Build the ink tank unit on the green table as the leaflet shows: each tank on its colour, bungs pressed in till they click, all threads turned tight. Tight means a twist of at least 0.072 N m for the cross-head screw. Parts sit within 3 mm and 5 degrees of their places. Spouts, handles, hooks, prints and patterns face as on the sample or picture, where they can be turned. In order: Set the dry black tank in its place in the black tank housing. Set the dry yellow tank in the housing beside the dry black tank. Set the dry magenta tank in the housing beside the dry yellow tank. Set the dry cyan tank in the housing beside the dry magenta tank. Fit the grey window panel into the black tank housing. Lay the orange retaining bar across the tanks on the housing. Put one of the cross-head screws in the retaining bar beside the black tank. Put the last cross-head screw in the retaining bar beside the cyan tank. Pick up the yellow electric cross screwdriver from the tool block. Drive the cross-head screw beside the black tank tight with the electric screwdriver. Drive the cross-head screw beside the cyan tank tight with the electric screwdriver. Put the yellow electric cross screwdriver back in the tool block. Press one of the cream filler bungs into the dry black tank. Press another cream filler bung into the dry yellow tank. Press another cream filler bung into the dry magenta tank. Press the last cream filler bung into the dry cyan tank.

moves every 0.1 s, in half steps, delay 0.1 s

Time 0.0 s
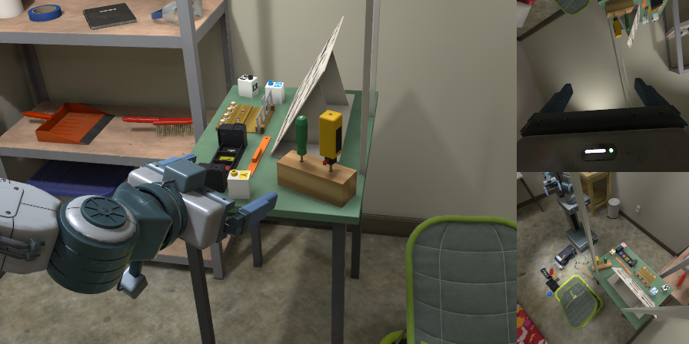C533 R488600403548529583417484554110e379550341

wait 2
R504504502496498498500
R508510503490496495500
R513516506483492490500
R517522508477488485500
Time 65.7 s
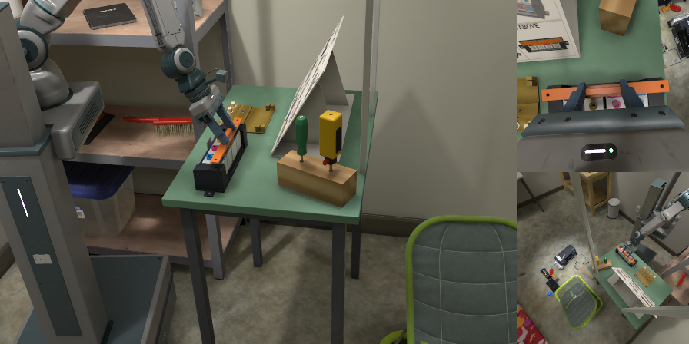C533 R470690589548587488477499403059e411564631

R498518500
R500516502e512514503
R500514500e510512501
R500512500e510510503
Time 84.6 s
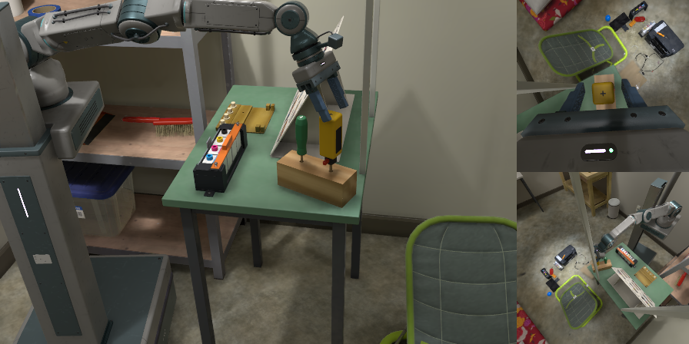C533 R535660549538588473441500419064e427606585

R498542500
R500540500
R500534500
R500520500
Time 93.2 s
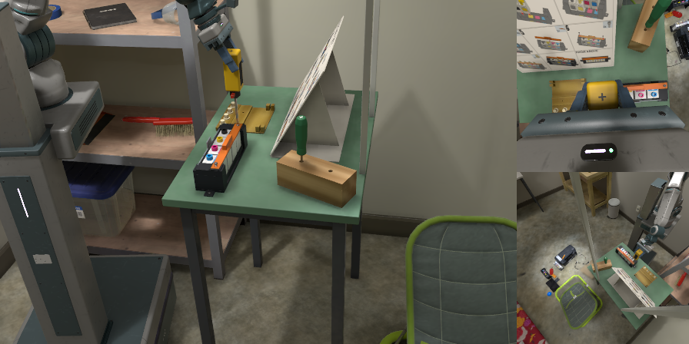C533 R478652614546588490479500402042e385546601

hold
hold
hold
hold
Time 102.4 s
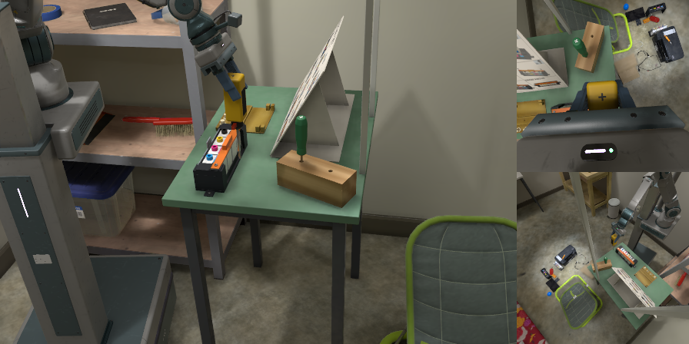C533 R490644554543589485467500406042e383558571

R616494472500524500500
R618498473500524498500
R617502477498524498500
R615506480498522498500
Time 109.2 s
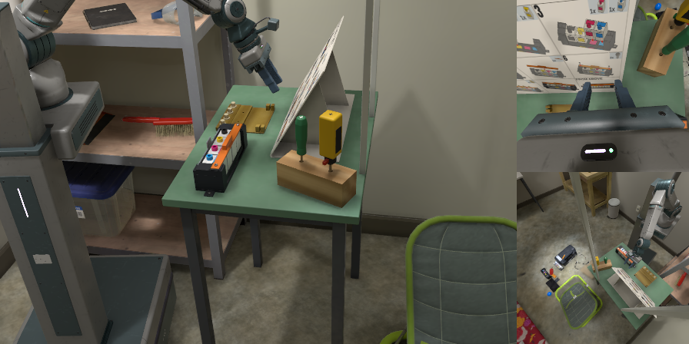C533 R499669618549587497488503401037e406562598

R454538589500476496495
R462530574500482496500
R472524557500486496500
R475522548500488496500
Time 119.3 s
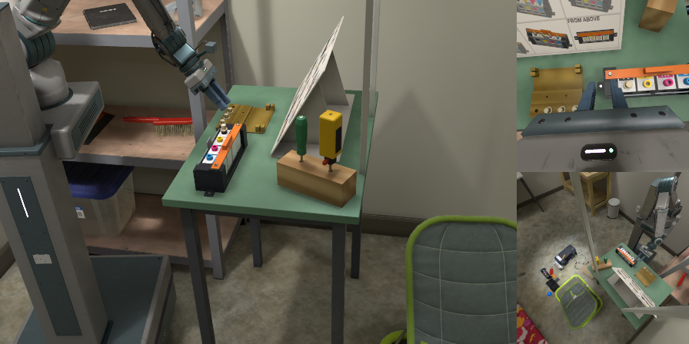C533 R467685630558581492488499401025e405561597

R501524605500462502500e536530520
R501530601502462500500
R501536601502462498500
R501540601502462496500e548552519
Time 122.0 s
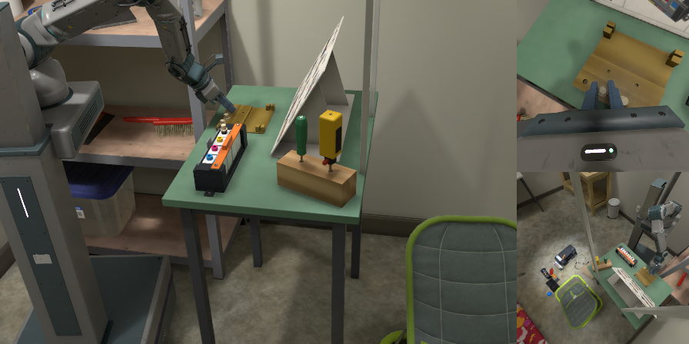C533 R467708665558579520533500406012e427589604

hold
hold
R500500500500500500495
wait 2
R500486500
R498468496
R498450484500504502500
R498442466500508502500e461438488
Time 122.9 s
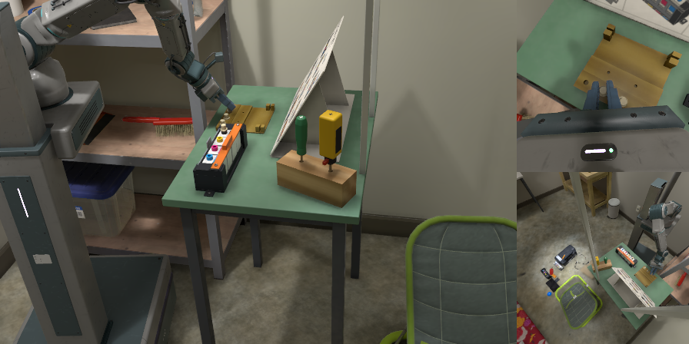C533 R467703664558579519532500405012e424583604

R497440439500514502500e452434475
R497444417498520502500e447436466
R497452401498524502500e448442464
R495460397500526504500e448448464
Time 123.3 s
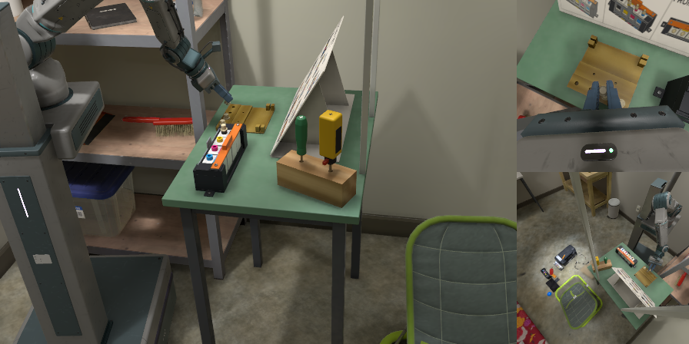C533 R467693652559580513522500402012e413570598

R496466393500526502500e450456464
R494472391500528500500e451462466
R494476391498528500500e453470467
R494480391498528500500
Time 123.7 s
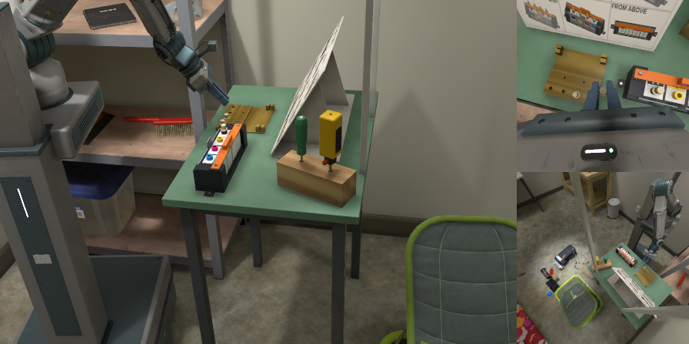C533 R466686630559581502503500400012e403562591

R496486391498526498500
R496492391500524498500e466490460
R495504399500522498500e475504453
R496514411500518498500
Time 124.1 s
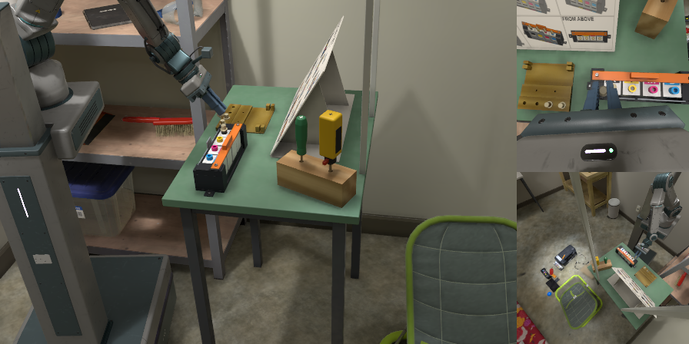C533 R465684605559580490483500401012e396560583

R497524439498512498500
R500526468498508498500
R499518488
hold
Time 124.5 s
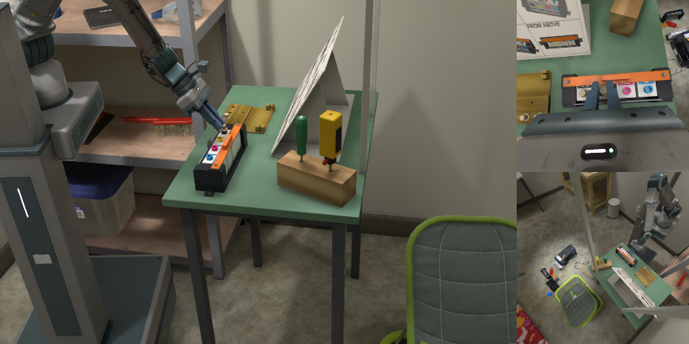C533 R464688596559579485477499403012e397564577

hold
hold
R502504502
R502508502
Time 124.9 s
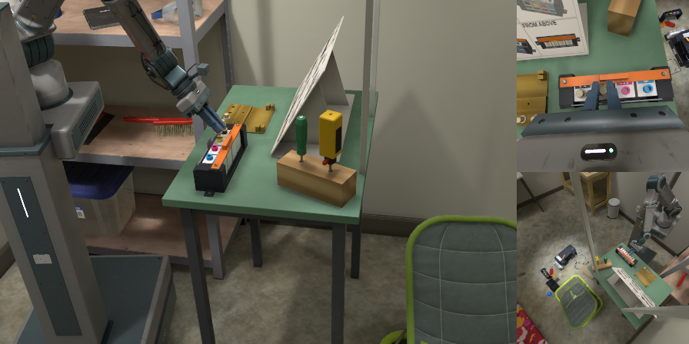C533 R464688596559579485477499403012e398565577

R500510500
R500508500502500500500
R500508500
R500508500500498500500
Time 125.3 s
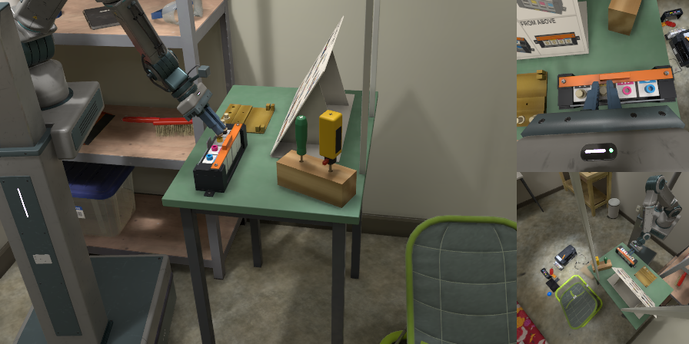C533 R464690596559579486477500403012e399566576

R500506502500492500500
R500506502500486502500
R500510502500480502500
R502514502500474502500e490516467
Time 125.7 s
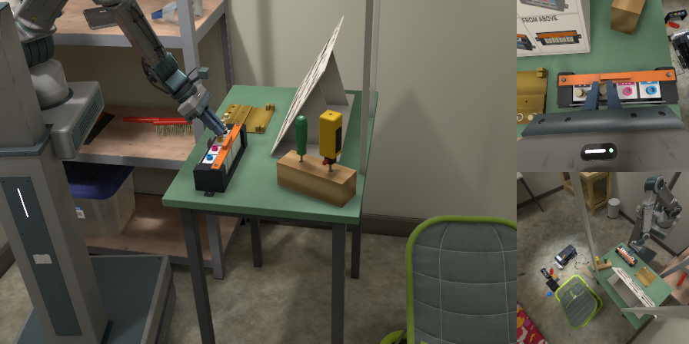C533 R464691597560579490484499401012e398567574

R502516502500472502500
R502518502502474502500
R502518500500480502500
R502518500500484502500
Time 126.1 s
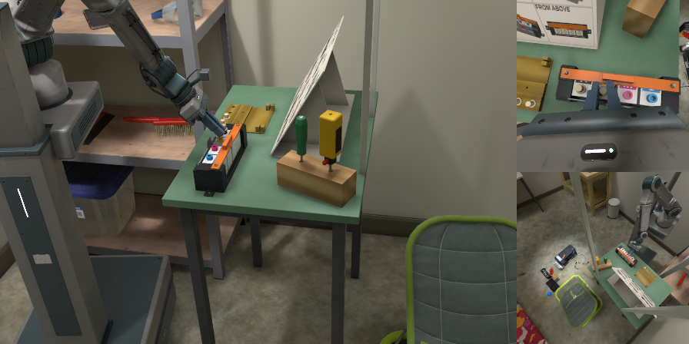C533 R464692597561579501502500400012e395569568

R502512500
hold
hold
R502504500
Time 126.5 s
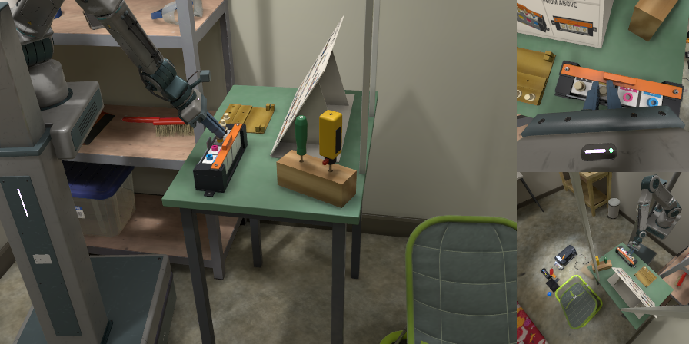C533 R464692597561579504507499400012e395570567

R500498500500500500500
R500496500
hold
hold
R500498500
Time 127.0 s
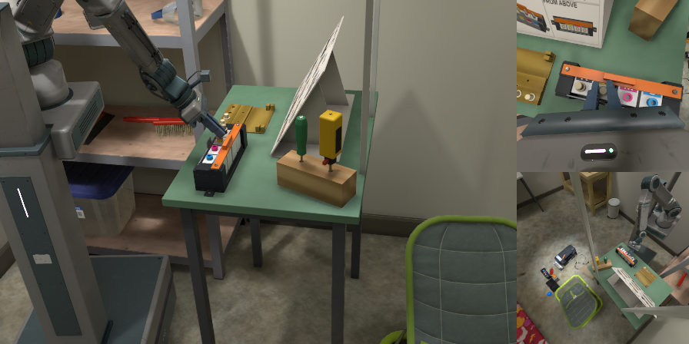C533 R464692597560580504507499400012e394569567

R500500500500500498514
hold
R498500500500500500500
hold
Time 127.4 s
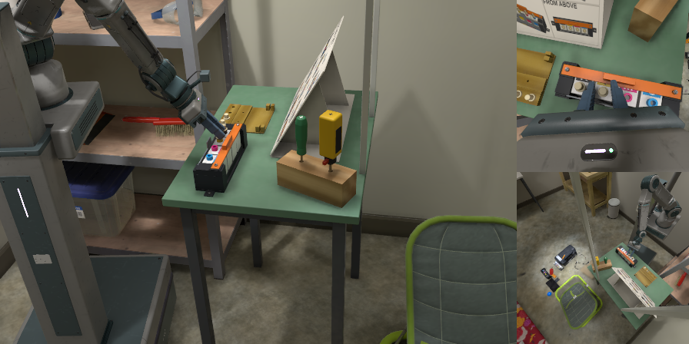C533 R464692597561579504507500400026e394569567

hold
hold
R500484500
R500468504
R500456520500498500500
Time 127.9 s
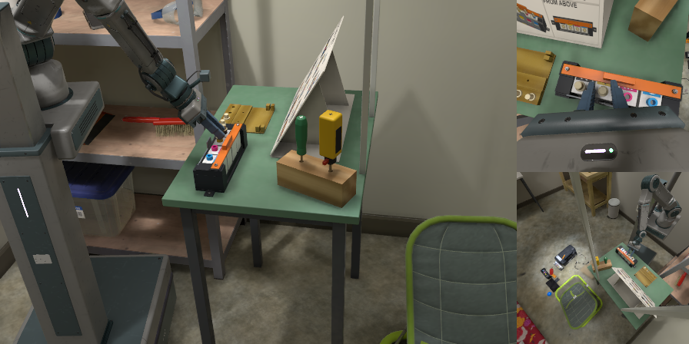C533 R464689597561579503507499400026e393566569

R501458544500494500500
R504472575500490500500e511474547
R501492599500488502500e531490550
R502508611500488502500e545506549
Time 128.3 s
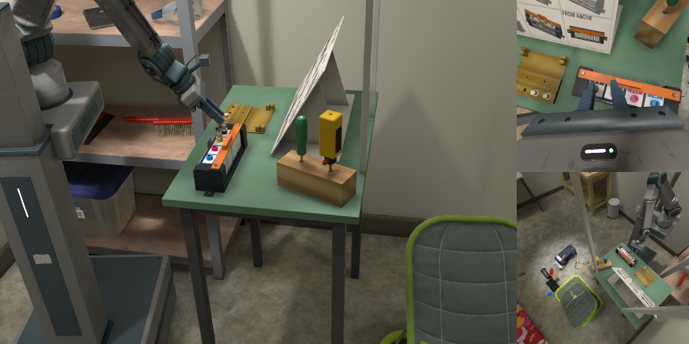C533 R464683611560580507512499401026e394561578

R502518613500486500500
R502526611500484500500
R500532607500484500503
R502538607500484500500e562540543
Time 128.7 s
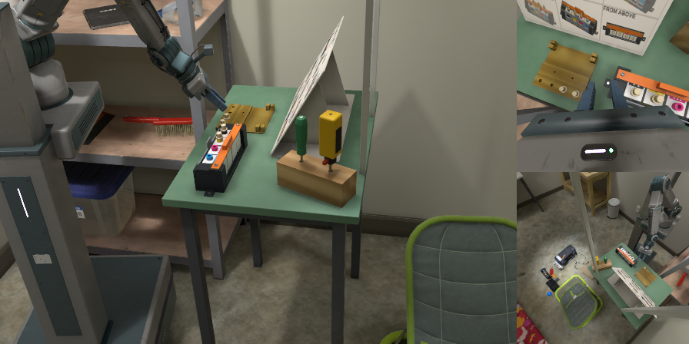C533 R465687630559580512521499402026e405565589

R501542603500486500500e562552539
R502546591502488500500e558554539
R500550576502490500500e552556536
R500546552500492500500e542550523
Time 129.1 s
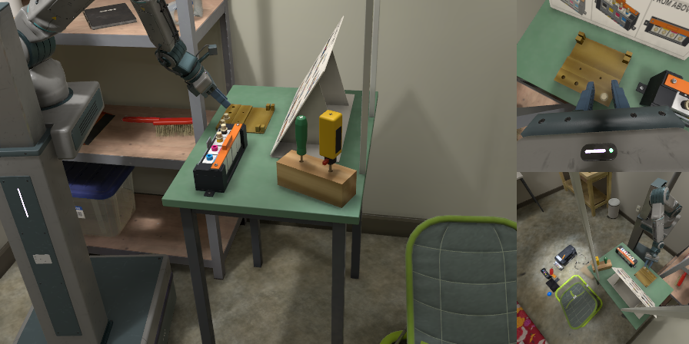C533 R465698652557580519531500405029e417576597

R499536528
R501520508
hold
R500500500
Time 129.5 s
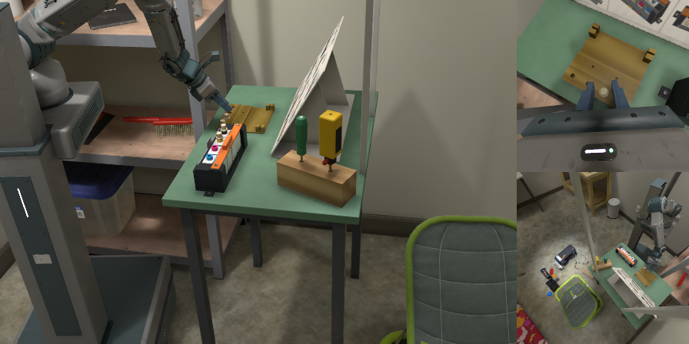C533 R465703656557580519533499406029e421581598

hold
R500502500
R500510500
R498522500500498500500
R498528500
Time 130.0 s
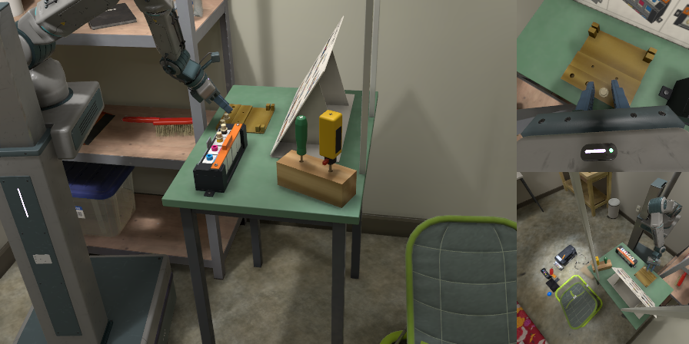C533 R465704656557580519533499406029e422583598

R500528500
R500516500
hold
hold
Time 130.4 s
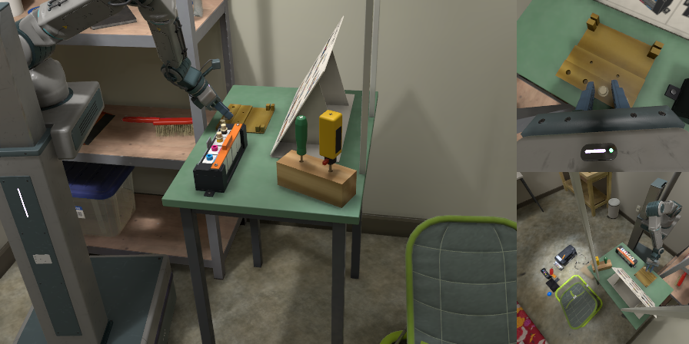C533 R465708656557580520534499406029e424587598

R500500500500500500478
R500500500
hold
hold
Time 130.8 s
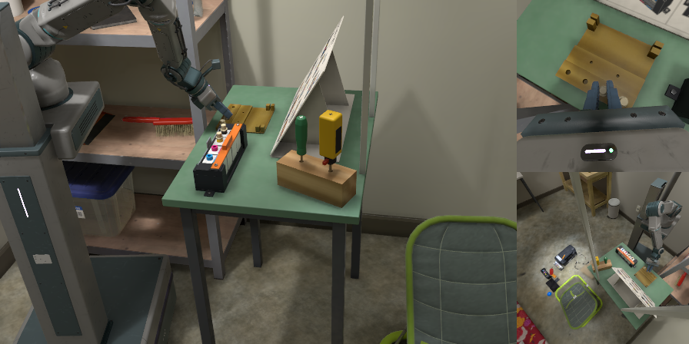C533 R465708656557580520534499406012e424587598

hold
R500500500500500500495
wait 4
R500484500
R500466498500502500500
R498446484500506500500e468446495
R496438465500512502500e457436489
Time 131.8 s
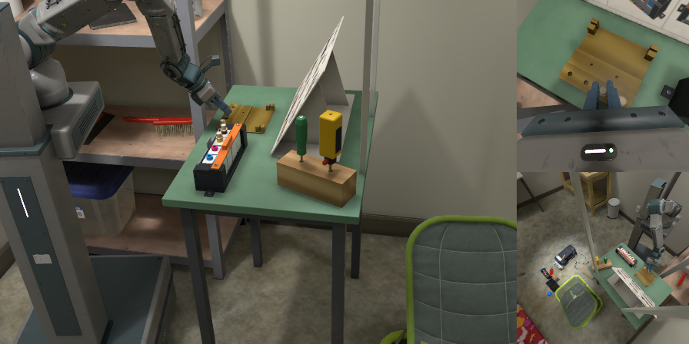C533 R465701654557580518531499405012e421581598

R495436437500520502500e448432482
R495440415500526502500e440430479
R493450401500530502500e440438475
R494456393500532502500e440446475
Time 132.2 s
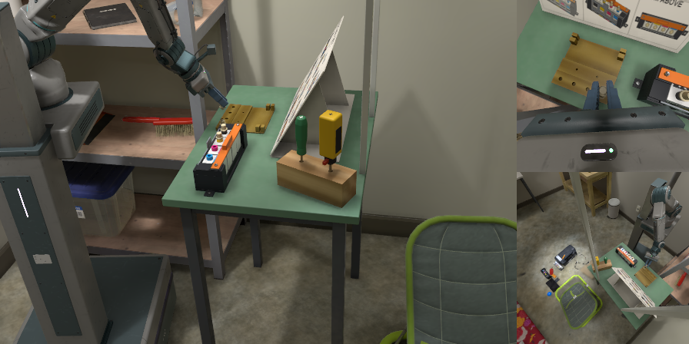C533 R463689636559581508513500401012e409567594

R492464390500532502500e445456474
R492470388498534500500e449464474
R492476386498532498500e455472473
R494482387498530498500e459480471
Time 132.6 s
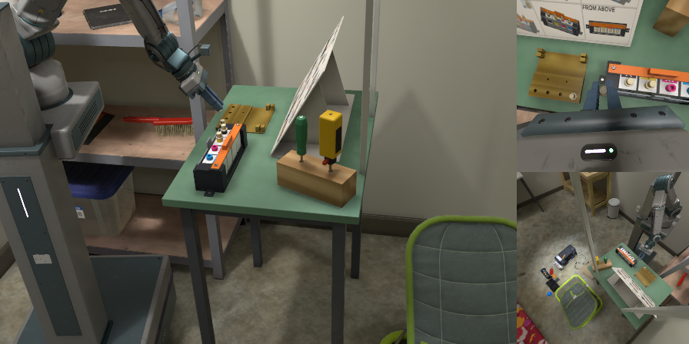C533 R462683613559580494490499400012e398559588

R495488385500526498500e462488464
R494496387500522498500e467498456
R495510397500514498500e475510449
R497522413e486524444
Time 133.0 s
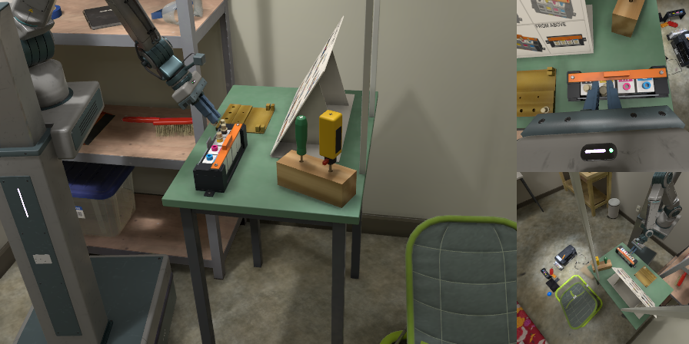C533 R461683594559580487478500403012e392558579

R501530440
R502530466
R501520488
hold
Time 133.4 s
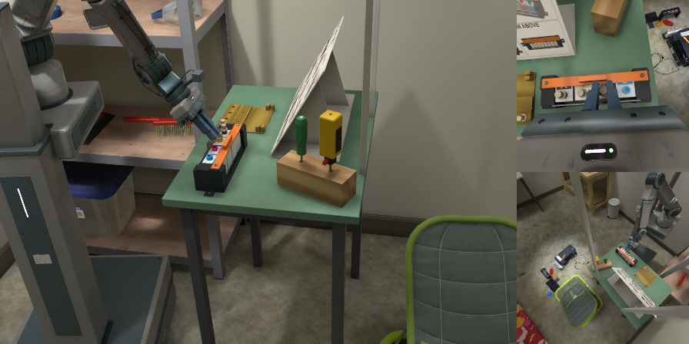C533 R461688585559580486477500403012e392564571

hold
hold
R500506502
R500512502
R500514500500502502500
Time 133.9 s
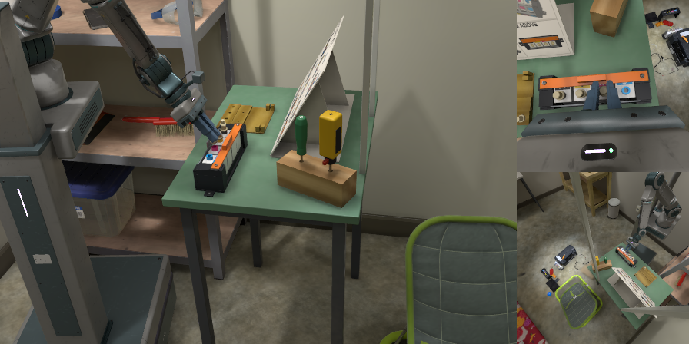C533 R461690585559580486477500403012e393565571

R500510500
R500506500500506500500
R500506500500512500500
R500510498500522502500
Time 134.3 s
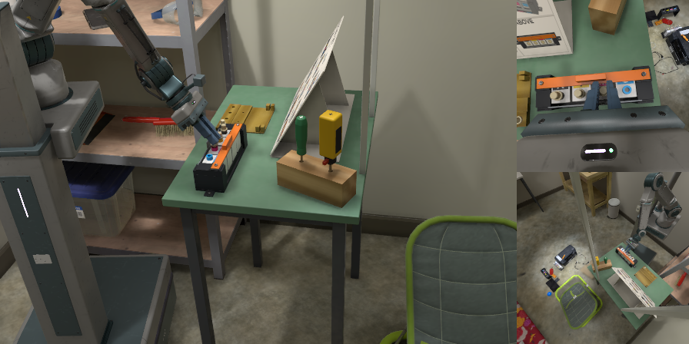C533 R461691585558580484475500403012e395565572

R500512498500528502500
R500516498500528502500e525514515
R500518496502526500500
R502516498502520500500
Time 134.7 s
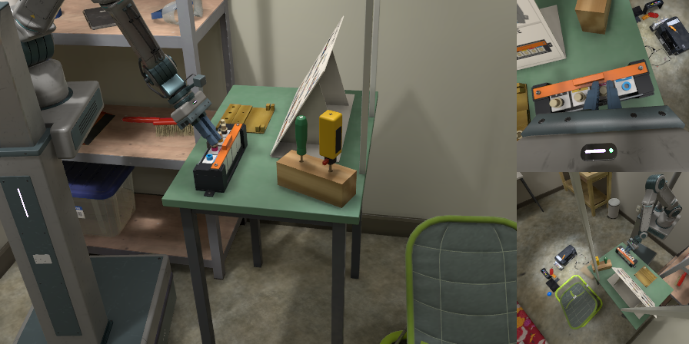C533 R461692585554580474458499409012e399566576

R502516498502516502500
hold
hold
hold
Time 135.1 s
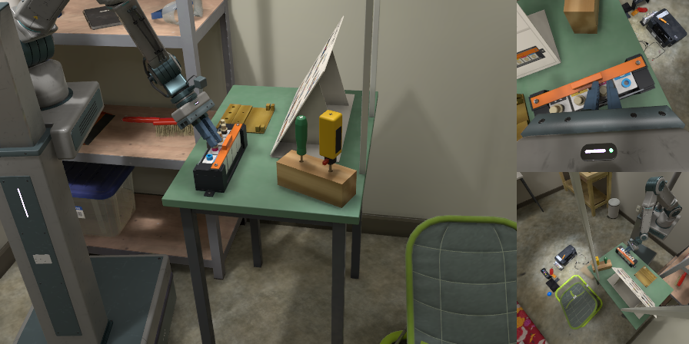C533 R461693585551580470450499413012e400567577

R500502500500500500500
R500496500
R498494500
hold
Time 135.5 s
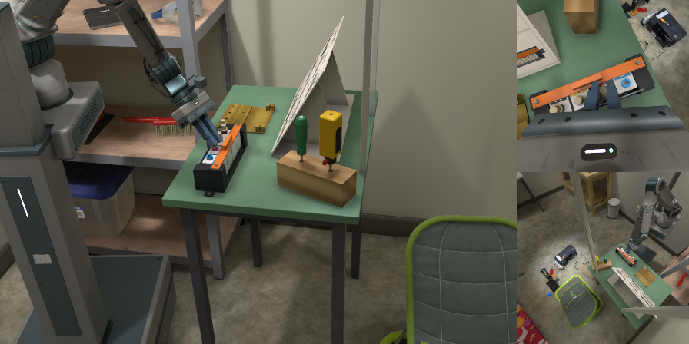C533 R461692584551580470450499413012e400566578

hold
hold
R498498500500502498514
hold
R500498500500500500500
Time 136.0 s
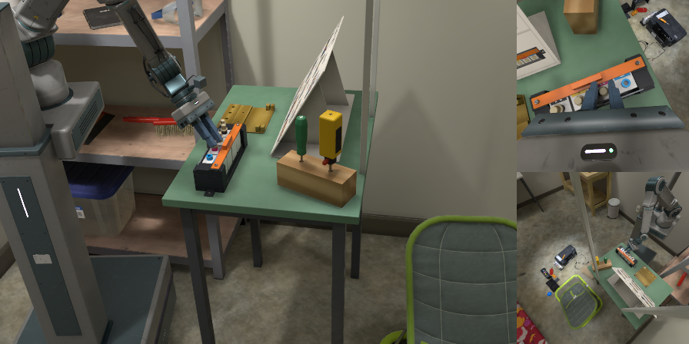C533 R461692584552580469449500414026e400567577

hold
R500500502
hold
hold
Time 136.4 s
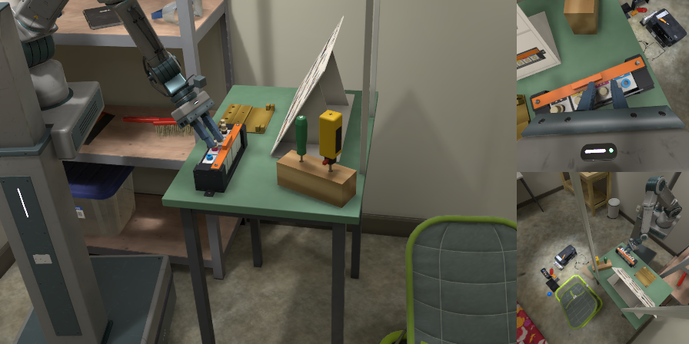C533 R461692585552580470450500414026e400566578

hold
R500484500
R500468504
R500456522500494500500e477462526
R501458544500488502500e480464532
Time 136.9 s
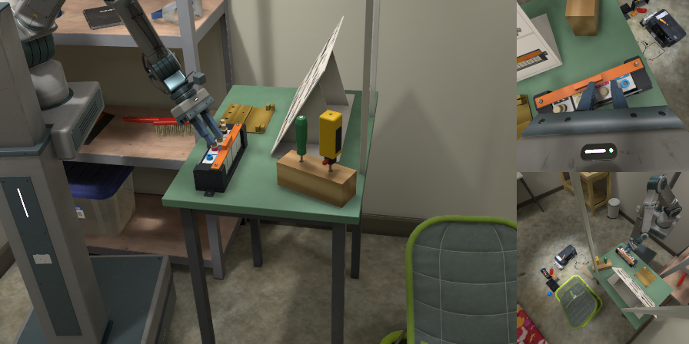C533 R461688585552580470450499413026e397562581

R504472575500482502500e494476538
R505492601502476502500e512492538
R503510617502470502500e529508531
R503518615502466502500e536518524
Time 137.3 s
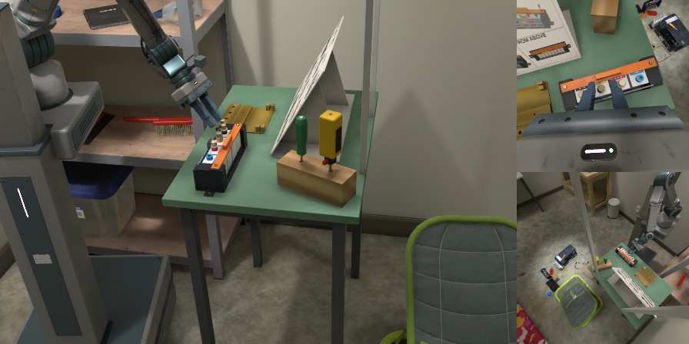C533 R462683602554581478463499407026e398559588

R501526615502466502500e542528521
R504530611500466500503e548536519
R504538611500466498500e554546520
R504542607500468496500e556552522
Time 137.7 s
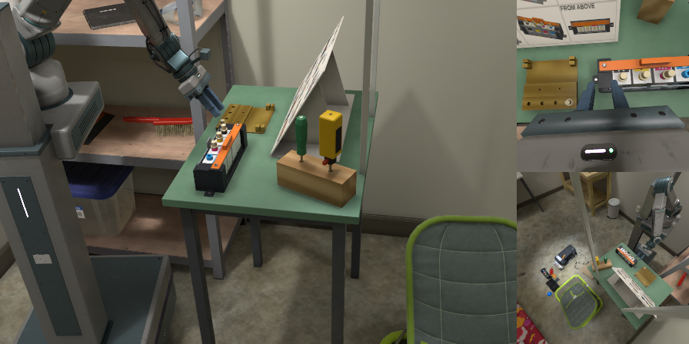C533 R462690628558581493489499401029e408566593

R501548597500472496500e558558522
R501550581500476498500e554560520
R500546552500484498500
R501538528500490498500
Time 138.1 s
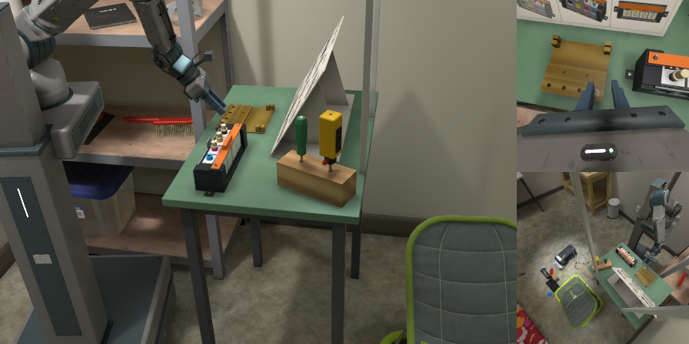C533 R463699643560580502505499400029e418578597

R499520510
R500506502
R500500500
hold
R500502500
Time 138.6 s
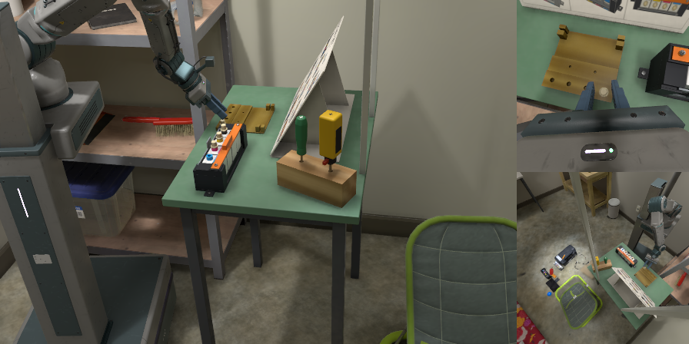C533 R463703646560580504508499400029e420581598

R500512500
R500522500
R500528500
R498528500e513530491
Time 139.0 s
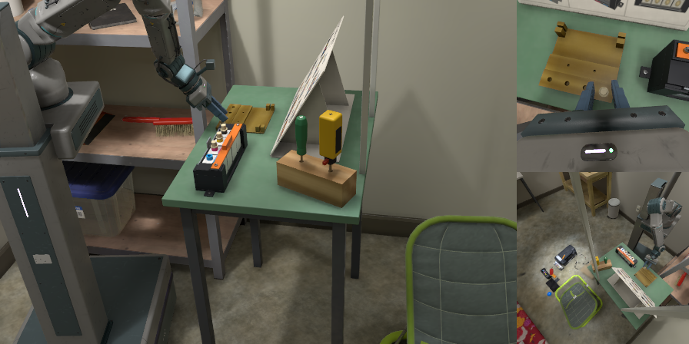C533 R463707646560580504508499400029e422584598

R498518500
hold
hold
R500500500500500500478
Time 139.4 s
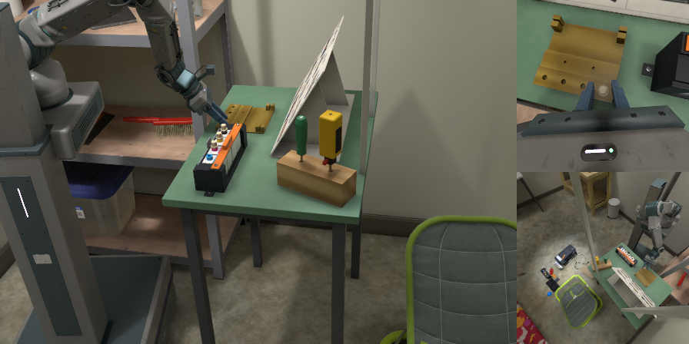C533 R462709646560580504508499400028e423587597

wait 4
R500500500500500500495
hold
hold
R500484500
R500466498
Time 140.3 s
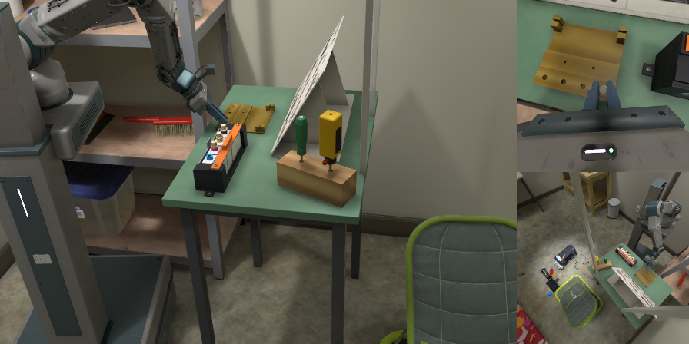C533 R463708645560580504508499400012e423586597

R498446484500506500500
R496436463500512502500e455432491
R495434435500520504500e444426482
R492440413500526504500e437430473
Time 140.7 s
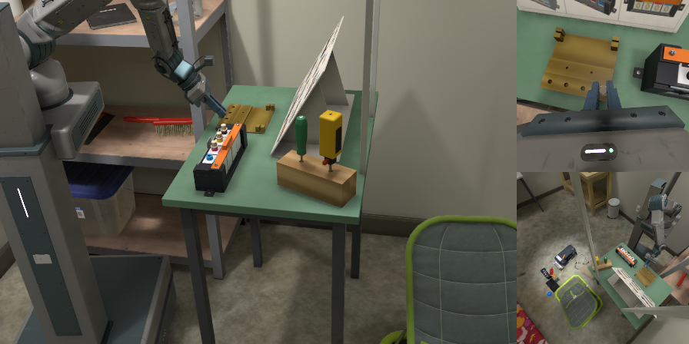C533 R462696638559581499500499400012e414573595

R491448398500530502500e437438473
R492456392500532502500e440446475
R492464386500532500500e446456478
R492470386500534500500e450464478
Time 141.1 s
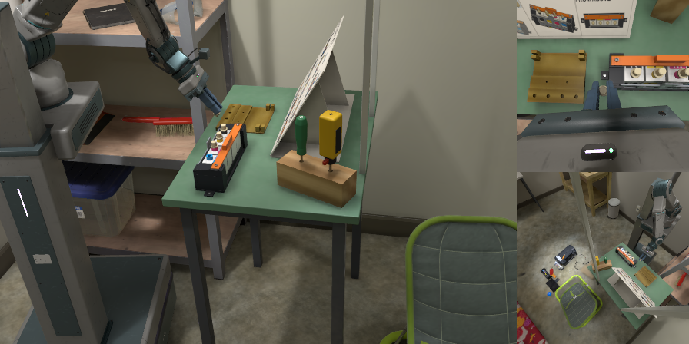C533 R461687620557581488481500402012e402562590

R491476384498532498500e454474475
R493480384498530498500e459480473
R493488384498526498500e465490468
R494496387498522498500e472498463
